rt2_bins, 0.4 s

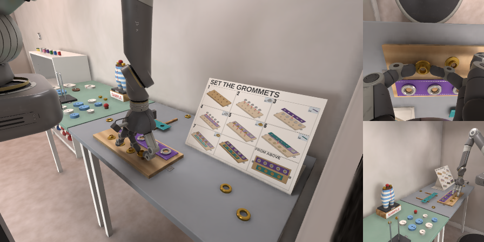R 378 -14 40, -1 4 -100, -11 99 4, 28, tips 0 -28 158, 30 111 168, 0 23 160, -30 117 164. Camera 108 -553 435, 59 70 -41, 77 -64 1

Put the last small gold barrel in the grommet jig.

0 129 128 125 128 128 128 234 128 128 128 128 128 128 128 128 128 128 128 128
